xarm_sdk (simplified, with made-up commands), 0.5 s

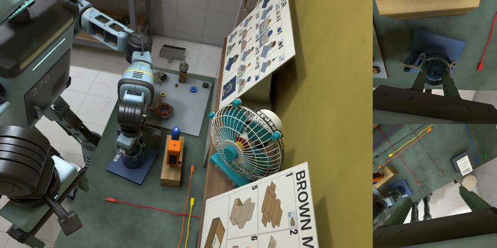R 499 -439 423, 0 0 -100, -16 -99 0, 110. L 461 -102 110, -7 0 -100, -6 -100 0, 33. Base. Camera 727 -528 943, -11 58 -81, 95 30 9
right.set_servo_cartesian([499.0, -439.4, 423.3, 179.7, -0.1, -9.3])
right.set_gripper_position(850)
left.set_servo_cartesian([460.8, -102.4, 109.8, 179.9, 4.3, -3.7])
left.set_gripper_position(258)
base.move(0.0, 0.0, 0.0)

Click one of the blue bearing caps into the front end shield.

right.set_servo_cartesian([498.7, -439.5, 423.5, 179.7, -0.1, -9.3])
left.set_servo_cartesian([460.4, -102.0, 107.6, 179.9, -0.2, -3.7])
left.set_gripper_position(182)
